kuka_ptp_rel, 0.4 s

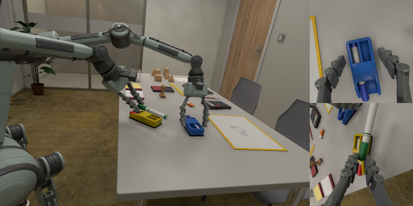R joints 103 -16 -99 73 -88 42 -78, 487 389 97, 20 62 -76, -6 -76 -64, 16. L joints -66 131 33 45 149 -67 -69, 676 526 35, 25 -25 -94, -71 -71 0, 78. Torso joints 227. Camera 903 -127 352, -51 79 -35, 81 57 10

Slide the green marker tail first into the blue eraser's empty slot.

R: PTP_REL {A1 -0.04, A2 -0.03, A3 -0.01, A4 -0.06, A5 0.01, A6 0.00, A7 -0.05}
R: GRIP(0.0)
L: PTP_REL {A1 -0.13, A2 0.49, A3 -1.61, A4 0.11, A5 1.51, A6 0.90, A7 -0.80}
L: GRIP(38.4)
